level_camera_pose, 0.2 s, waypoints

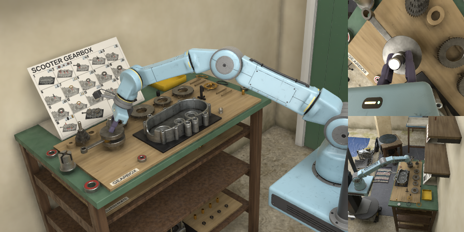R -283 752 1274, -53 84 -12, -22 0 98, 24. Camera 847, -4 50 87, 100 8 0
R429688568447584488478500598024

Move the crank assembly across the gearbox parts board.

R429685569447584488478500598014
